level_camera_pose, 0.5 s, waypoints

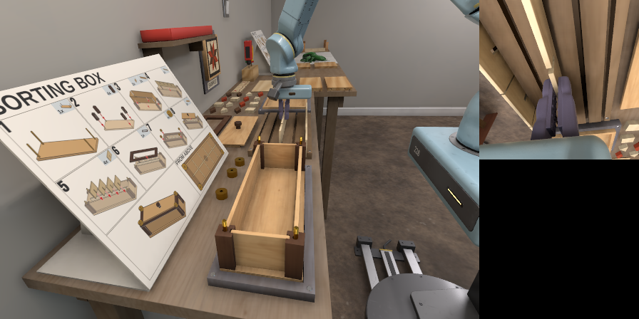R 115 254 769, -1 100 0, -97 -1 22, 4. Base. Camera 297, -3 46 89, 100 7 0
R529563442499600500403499522004 B500500500

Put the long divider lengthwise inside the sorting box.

R528546439499600500403499523000
